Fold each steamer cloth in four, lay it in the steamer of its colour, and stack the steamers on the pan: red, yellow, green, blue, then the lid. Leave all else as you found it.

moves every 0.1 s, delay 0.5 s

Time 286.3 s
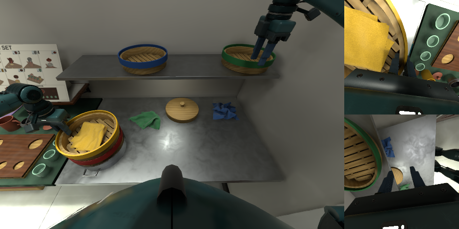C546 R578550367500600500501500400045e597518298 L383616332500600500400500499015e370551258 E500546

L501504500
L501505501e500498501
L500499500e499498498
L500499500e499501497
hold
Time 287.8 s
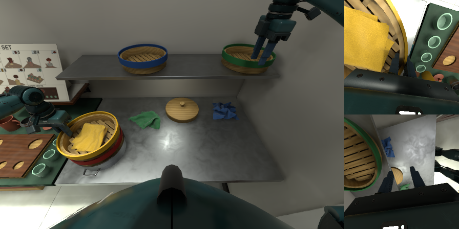C546 R578550367500600500501500400045e597517298 L383618332501600500400501499015e371552259 E500546

hold
hold
hold
L500491500500501500500
L501480499
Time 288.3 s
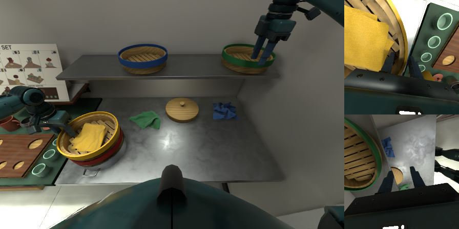C546 R578550367500600500501500400045e597517298 L383619332500600500400500498038e371552259 E500546

L503467500500504500500
L507460501500507500503
L513463503500511501500
L519474504500513502500
L525484508500515503500
L530490511500516503500
L534493513501517503500
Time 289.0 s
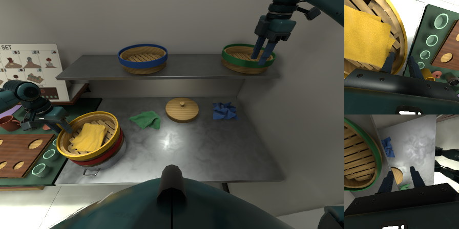C546 R578550367500600500501500400045e597517298 L384613332500600500400500500038e370550258 E500546

L536494514501517504503
L537495515501517504500
L537496515501517504500
L534498514501516503500e515500524
L531499512501516503500
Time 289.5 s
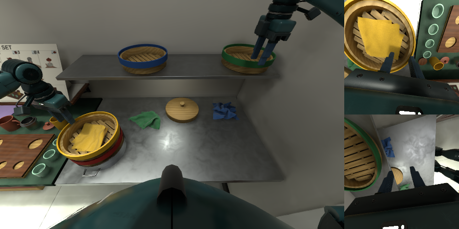C546 R578550367500600500501500400045e597517298 L394598335497600501403497524041e372549264 E500546

L527499510500516504500
L524500508499516504500
L522501509499517504500
L520501508499516504500
L519502507499516505500
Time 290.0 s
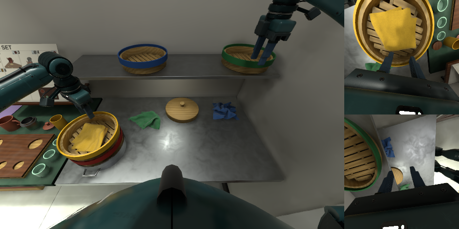C546 R578550367500600500501500400045e597517298 L413596343491599505415490552044e379552276 E500546

L519503506499516505500
L518503506500516505500
L516504506500517505500
L514505506499517504500
L513506505499516504500
